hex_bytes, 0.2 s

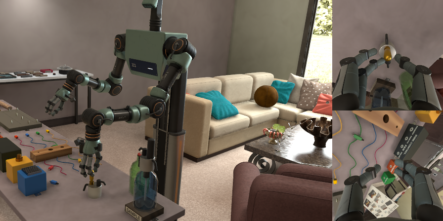R -595 507 1697, -46 81 -37, -21 -50 -84, 30, tips 0 -24 146, 12 23 147, -12 23 147. L -266 611 1225, -1 100 3, 37 -2 93, 29, tips 0 24 145, 12 -31 147, -12 -13 147. Base. Camera 720, 2 26 97, 100 -7 0

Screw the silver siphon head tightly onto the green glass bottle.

800800800800800800C2F8008008008008008008008008008028047E88008008009E580089A7FF8007CB7FF8006E57FF800800800
